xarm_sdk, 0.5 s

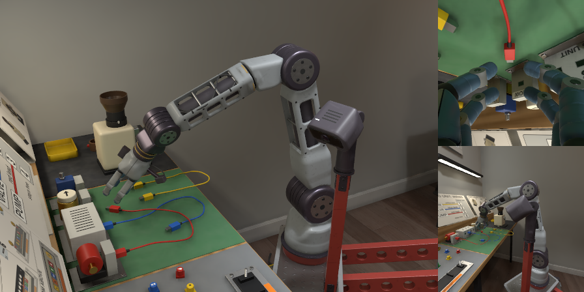R 835 231 70, 58 -1 -81, 3 100 1, 31, tips 18 -24 146, 18 24 147, -18 24 146, -18 -24 147. Base. Camera 317 1211 698, 20 -88 -42, -98 -22 -1
arm.set_servo_cartesian([834.9, 230.8, 69.9, 179.5, 35.6, 178.2])
arm.set_gripper_position(210)
arm.move_thumb(18.5, -23.6, 146.2)
arm.move_index(18.4, 23.5, 146.7)
arm.move_middle(-18.4, 24.1, 146.4)
arm.move_ring(-18.4, -24.2, 146.6)
base.move(0.0, 0.0, 0.0)

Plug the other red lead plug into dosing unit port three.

arm.set_servo_cartesian([854.0, 229.2, 36.9, 179.6, 35.6, 177.7])
arm.set_gripper_position(209)
arm.move_thumb(18.5, -23.6, 146.1)
arm.move_index(18.4, 23.9, 146.8)
arm.move_middle(-18.4, 24.0, 146.4)
arm.move_ring(-18.4, -24.1, 146.6)
base.move(-0.2, 0.2, 0.0)
